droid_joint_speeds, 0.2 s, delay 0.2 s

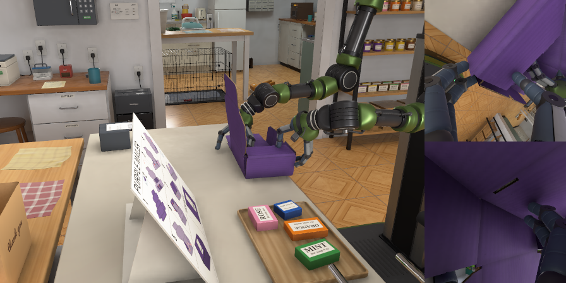R joints -10 10 80 -18 -40 -105, 666 -84 24, 41 48 -78, -75 66 1, 98, tips 0 -59 146, 12 58 145, -12 55 147. L joints 6 -2 101 65 -67 116, 539 113 78, 23 -46 -86, 56 -65 51, 61, tips 0 36 145, 12 -49 147, -12 -35 147. Torso joints 612. Base. Camera 1018 1158 545, -20 -91 -36, -98 22 -1

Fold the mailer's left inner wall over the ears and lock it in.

[0.00, 0.00, 0.00, 0.00, 0.00, 0.00, 0.23, 0.000, 0.005, 0.000, 0.000, -0.006, -0.004, 0.000, 0.000, 0.000, 0.00, 0.00, 0.00, 0.00, 0.00, 0.00, 0.73, 0.000, 0.021, 0.007, 0.000, -0.008, 0.000, 0.000, 0.000, 0.000, 0.000, 0.000, 0.000, 0.00]
